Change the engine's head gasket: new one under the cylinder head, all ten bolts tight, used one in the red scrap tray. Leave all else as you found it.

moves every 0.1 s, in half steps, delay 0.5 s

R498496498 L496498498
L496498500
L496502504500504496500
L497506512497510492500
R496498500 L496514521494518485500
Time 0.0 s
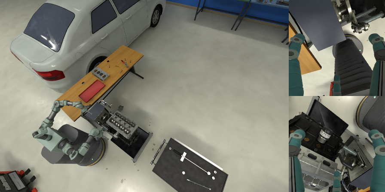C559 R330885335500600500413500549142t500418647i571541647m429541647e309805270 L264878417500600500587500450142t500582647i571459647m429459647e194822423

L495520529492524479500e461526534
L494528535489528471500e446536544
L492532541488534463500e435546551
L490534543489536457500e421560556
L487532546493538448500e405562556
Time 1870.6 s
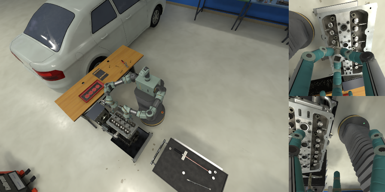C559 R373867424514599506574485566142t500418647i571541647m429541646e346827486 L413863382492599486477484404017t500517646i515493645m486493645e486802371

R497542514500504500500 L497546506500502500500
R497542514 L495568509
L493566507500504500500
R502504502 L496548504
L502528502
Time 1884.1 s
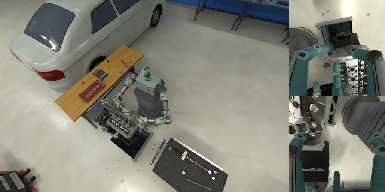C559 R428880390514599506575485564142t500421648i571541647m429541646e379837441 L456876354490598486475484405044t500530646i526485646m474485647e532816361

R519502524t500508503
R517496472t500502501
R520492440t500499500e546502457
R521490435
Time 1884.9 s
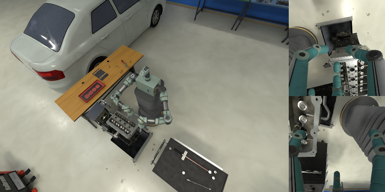C559 R425882401514599505575486565142t500420647i571541647m429541646e371838448 L455876354490598486475484405044t500530646i526485646m474485647e532816361

R475502565t500501500
R475502573t500503501
R490506573 L501496506
R509508567t500511505
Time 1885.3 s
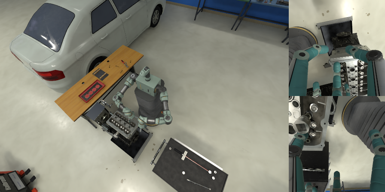C559 R428881388514599506575485564142t500418647i571541647m429541646e379837441 L456877353490598486475484405044t500530646i526485646m474485647e532816361

R521502524t500509504
R519496474t500502501e529504473
R520492440t500499500e546500457
R519490436t500498499e550498455
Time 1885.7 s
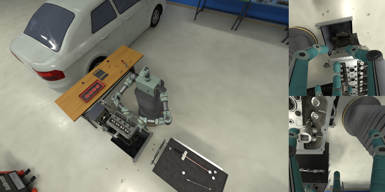C559 R423881396514599505575486565142t500410643i571541647m429541646e371838448 L455877354490599486475484405044t500530646i526485646m474485647e532815361

R511490434t500494498e546494459
R495490436t500488496e539492466
R482496478t500487495e509502493
R479498528t500496498
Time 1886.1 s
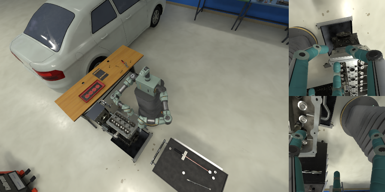C559 R425882401514599505575486565142t500420647i571541647m429541646e371838448 L455876354490598486475484405044t500530646i526485646m474485647e532816361

R477502565t500501500
R477502571
R489506571t500505502
R507508568t500510504
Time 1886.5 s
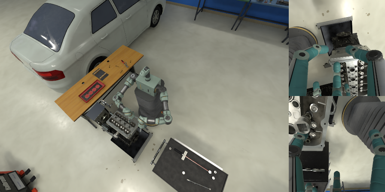C559 R428881388514599506575485564142t500418647i571541647m429541646e379837441 L456877354490598486475484405044t500530646i526485646m474485647e532816361

R519502524t500509504
R519496474t500502501
R520492440t500499500
R521492435
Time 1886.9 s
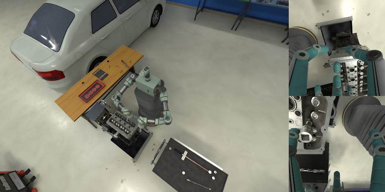C559 R423881396514599505575486565142t500411643i571541647m429541646e371838448 L455877354490598486475484405044t500530646i526485646m474485647e532816361

R511490434t500493498e548498459
R496490438t500487495e539498468
R482494478t500487495e509504493
R479500528t500496498
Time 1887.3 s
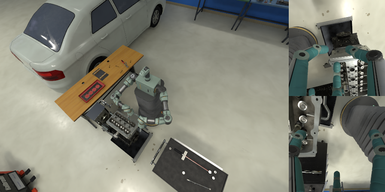C559 R425882401514599505575486565142t500420647i571541647m429541646e371839448 L455876354490598486475484405044t500530646i526485646m474485647e532816361

R474502563t500501500
R475502573t500503501
R490504573
R509508567t500510505
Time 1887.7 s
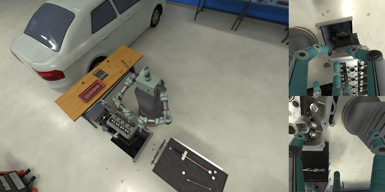C559 R428881389514599506575485564142t500420647i571541647m429541646e379838441 L456877354490598486475484405044t500530646i526485646m474485647e532816361

R519504524t500509504
R519496474t500503501
R520492440t500499500
R521490435t500498499
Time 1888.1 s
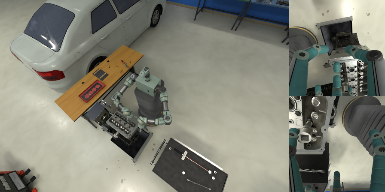C559 R423882396514599505575486565142t500410643i571541647m429541646e371838448 L455877354490599486475484405044t500530646i526485646m474485647e532816361

R511490434t500494498e548498459
R495490436t500488495e543500465
R482496478t500487495
R481500528t500496498
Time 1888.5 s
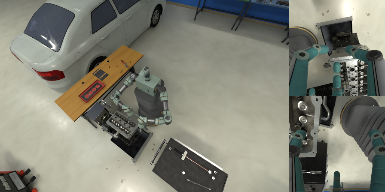C559 R425882401514599505575486565142t500420647i571541647m429541646e371839448 L455876354490598486475484405044t500530646i526485646m474485647e532816361

R475502565t500501501
R475502571
R490506573t500505502
R507510572t500509504
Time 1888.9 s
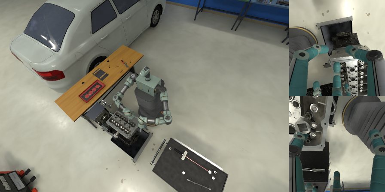C559 R428881389514599506575485564142t500420647i571541647m429541646e379838441 L456877354490598486475484405044t500530646i526485646m474485647e532816361

R514506553t500508503
Rt500502501
R501500508t500499500
Rt500498499
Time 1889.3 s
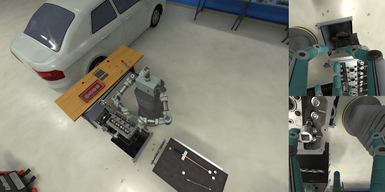C559 R423881395514599505575486565142t500410643i571541647m429541646e373838446 L455877354490599486475484405044t500530646i526485646m474485647e532816361

R500498502
R502496498
R505494475
R511492451
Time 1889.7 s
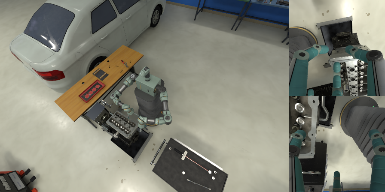C559 R425883404514599505575486565142t500420647i571541647m429541646e369839451 L455877354490598486475484405044t500530646i526485646m474485647e532816361

R517490436e548500455
R521490435
R513488432
R497490434t500488496
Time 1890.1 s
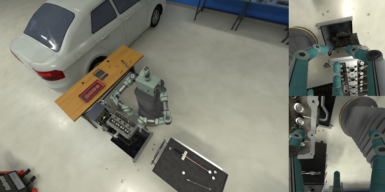C559 R425883404514599506575485564142t500418646i571541647m429541646e369839451 L455877354490599486475484405044t500530646i526485646m474485647e532816361

R481496476t500486495
R479500528t500495498
R475502565t500501500
R475502573
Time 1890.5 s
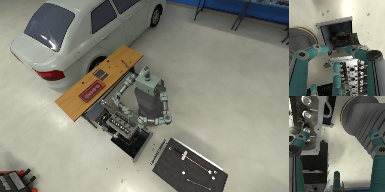C559 R428882395515599506576485564141t500429650i571541647m429541646e377839443 L455876354490598486475484405044t500530646i526485646m474485647e532816361

R490506573t500506502
R509508567t500510505e477518529
R521504524t500509504
R519496474t500502501
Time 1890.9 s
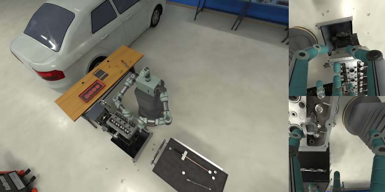C559 R426882391514599506575485564142t500415645i571541647m429541646e375838444 L455877353490599486475484405044t500530646i526485646m474485647e532816361

R520492440t500499500
R519490436t500498499
R511490434t500494498
R495490436t500488495
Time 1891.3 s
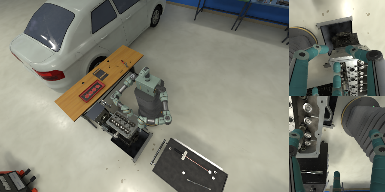C559 R423883401514599505575486565142t500417646i571541647m429541646e370839450 L455877354490598486475484405044t500530646i526485646m474485647e532816361

R482496478t500487495
R479500528t500496498
R475502565t500501501
R477502571
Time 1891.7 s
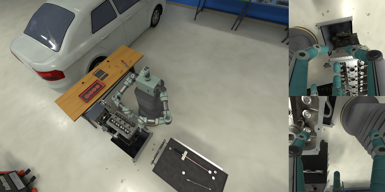C559 R428882394515599506575485564141t500428650i571541647m429541646e377839443 L455876354490598486475484405044t500530646i526485646m474485647e532816361

R490504573t500505502e464516538
R507508568t500510504
R519504524t500508503
R519496472t500502501
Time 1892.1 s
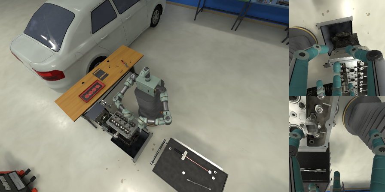C559 R426882391514599506575485564142t500415645i571541647m429541646e375838444 L455877353490599486475484405044t500530646i526485646m474485647e532816361

R520492440t500499500
R521490435
R511490434t500493498
R495490436t500487495
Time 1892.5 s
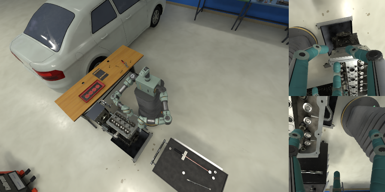C559 R424883402514599505575486565142t500419647i571541647m429541646e370840450 L455877354490598486475484405044t500530646i526485646m474485647e532816361

R482496478t500487495
R479500528t500496498
R475502565t500501500e458512539
R475502573t500503501e458518543
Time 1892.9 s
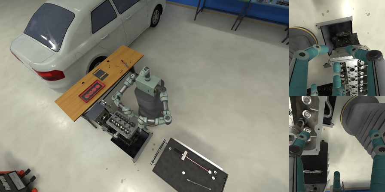C559 R428882396515599506576485564141t500429650i571541647m429541646e375839445 L455876354490598486475484405044t500530646i526485646m474485647e532816361

R490506573
R509508567t500510505
R521504524t500509504
R519496474t500502501
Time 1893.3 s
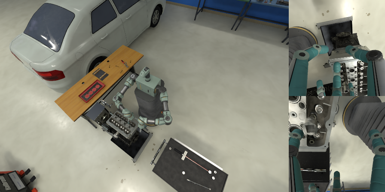C559 R426882389514599506575485564142t500415645i571541647m429541646e378838442 L455877353490599486475484405044t500530646i526485646m474485647e532816361

R520492440
R519490436t500498499
R511488434t500494498
R495490436t500487495
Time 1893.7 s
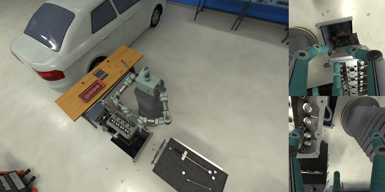C559 R424883402514599505575486565142t500418647i571541647m429541646e370841450 L455877354490598486475484405044t500530646i526485646m474485647e532816361

R482496478t500487495
R479500528t500496498
R475502565t500501500
R477502571t500503501e456516543
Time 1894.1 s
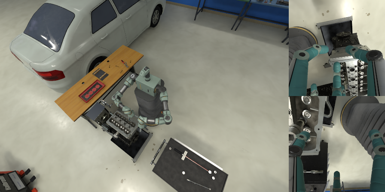C559 R428883396515599506575484564141t500428650i571541647m429541646e375839445 L455877354490598486475484405044t500530646i526485646m474485647e532816361

R489506571e466518538
R507508568t500509504
R519502524t500508504
R517496474t500502501
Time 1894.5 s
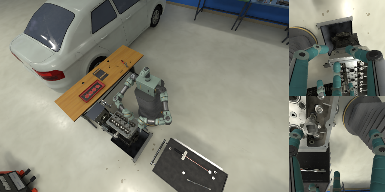C559 R426882389514599506575485564142t500415645i571541647m429541646e378838442 L455877353490599486475484405044t500530646i526485646m474485647e532816361

R520492440t500499500
R521490435
R513488434
R495490436t500487495
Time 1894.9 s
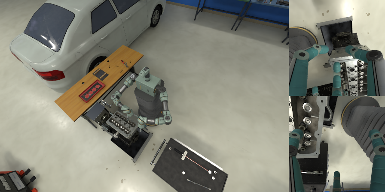C559 R424883402514599505575486565142t500418646i571541647m429541646e370841450 L455876354490598486475484405044t500530646i526485646m474485647e532816361

R481496476t500487495
R479500528t500496498
R477502565t500501500e458514539
R475502573e456516543
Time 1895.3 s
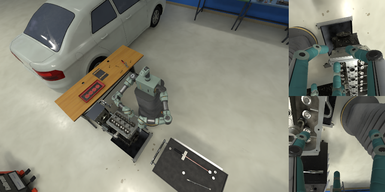C559 R428882394515599506575485564141t500428650i571541647m429541646e377839443 L455876354490598486475484405044t500530646i526485646m474485647e532816361

R490506573t500506502e464520540
R508508574t500511505
R516506553t500510504
Rt500502501
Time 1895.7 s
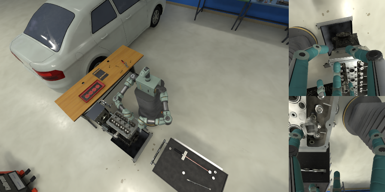C559 R426882389514599506575485564142t500415646i571541647m429541646e378838442 L455877353490599486475484405044t500530646i526485646m474485647e532816361

Rt500499500
Rt500497499
hold
R500496500
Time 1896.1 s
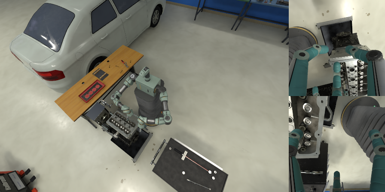C559 R423883401514599505575486565142t500417646i571541647m429541646e370841450 L455877354490598486475484405044t500530646i526485646m474485647e532816361

R506494477
R511490451
R517488436
R519488436
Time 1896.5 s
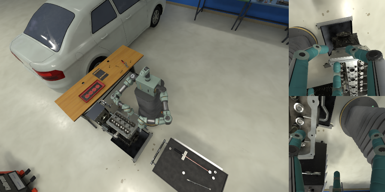C559 R425884404514599506575485565142t500418647i571541647m429541646e369841451 L455877354490599486475484405044t500530646i526485646m474485647e532816361

R511488434
R497490434t500488496
R481496476t500487495
R479500528t500495498
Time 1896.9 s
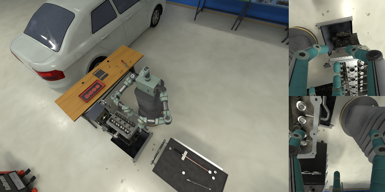C559 R425884401514599506575485564142t500418646i571541647m429541646e372840449 L455877354490598486475484405044t500530646i526485646m474485647e532816361

R475502565t500501500
R477502573t500502501e458514541
R491506571t500505502e466518538
R509508567t500509504e477518529
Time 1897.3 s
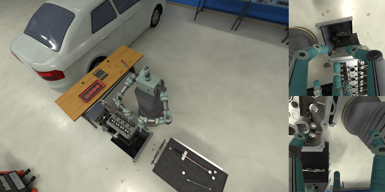C559 R428882389514599506575485564142t500420647i571541647m429541646e379838441 L456877354490598486475484405044t500530646i526485646m474485647e532816361

R519504524t500508504
R517496474t500502501
R520492440t500499500
R519490436t500498499
